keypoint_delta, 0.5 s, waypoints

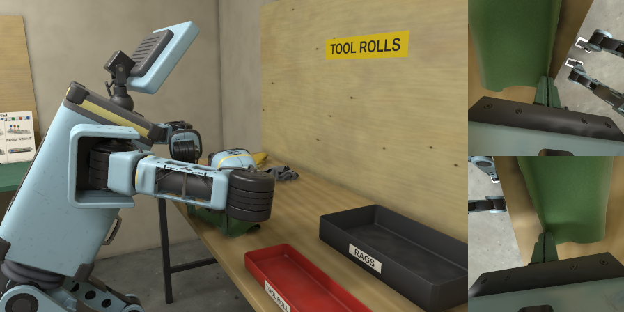R -35 482 1038, 2 100 3, 85 -3 52, 2. L -160 483 1214, 5 100 3, -86 6 -51, 2. Base. Camera 501, -1 24 97, 100 2 0

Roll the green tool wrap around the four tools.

R500500498483501493511500509 L498500499487501491514499508 B500500500
